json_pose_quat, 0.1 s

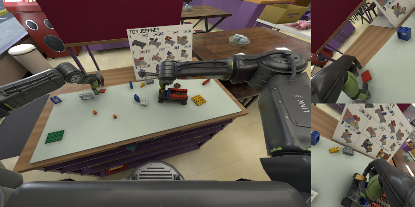R 530 -41 56, 3 -2 -100, 99 -11 3, 4, tips 18 33 106, 18 59 108, 6 45 63, -10 43 56, -22 42 51. L 557 334 24, 0 0 -100, -100 1 0, 29, tips 16 -17 107, 16 -77 108, 6 -44 74, -10 -40 66, -22 -39 60. Base. Head 0 52. Camera 98 2 476, 61 0 -79, 0 -100 0
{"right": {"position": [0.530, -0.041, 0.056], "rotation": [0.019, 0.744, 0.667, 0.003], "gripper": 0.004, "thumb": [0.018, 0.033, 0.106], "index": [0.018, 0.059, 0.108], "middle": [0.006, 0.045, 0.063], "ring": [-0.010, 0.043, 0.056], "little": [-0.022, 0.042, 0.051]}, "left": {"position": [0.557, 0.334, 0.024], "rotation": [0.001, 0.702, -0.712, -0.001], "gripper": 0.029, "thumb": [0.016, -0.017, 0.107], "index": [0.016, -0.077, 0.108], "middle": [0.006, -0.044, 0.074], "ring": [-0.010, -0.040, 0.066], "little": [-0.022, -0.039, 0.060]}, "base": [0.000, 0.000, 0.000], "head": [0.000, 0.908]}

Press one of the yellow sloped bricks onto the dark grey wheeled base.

{"right": {"position": [0.530, -0.043, 0.054], "rotation": [0.019, 0.744, 0.667, 0.005], "gripper": 0.000, "thumb": [0.018, 0.038, 0.104], "index": [0.019, 0.053, 0.105], "little": [-0.021, 0.041, 0.052]}, "left": {"thumb": [0.015, -0.016, 0.107], "ring": [-0.010, -0.041, 0.066], "little": [-0.021, -0.039, 0.059]}}
